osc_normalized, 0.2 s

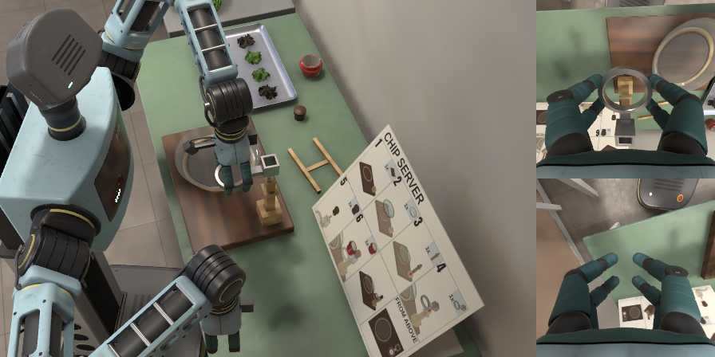R 360 -301 200, 0 1 -100, -12 99 1, 18, tips 19 -17 131, 19 17 131, -19 17 131, -19 -17 131. L 346 20 225, -1 1 -100, -32 95 1, 55, tips 20 35 130, 19 -37 131, -19 -36 131, -19 35 131. Base. Camera 455 -683 1200, -3 58 -81, 100 6 1

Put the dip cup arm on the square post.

[0.003, 0.000, -0.001, 0.000, 0.000, 0.000, 0.67, 0.000, 0.000, 0.000, 0.000, 0.000, 0.000, 0.000, 0.000, 0.000, 0.000, 0.000, 0.000, -0.003, -0.008, -0.024, 0.000, 0.000, 0.013, 0.28, 0.000, 0.000, 0.000, 0.000, 0.000, -0.006, 0.000, 0.000, -0.006, 0.000, 0.000, -0.006, 0.000, 0.000, 0.000]
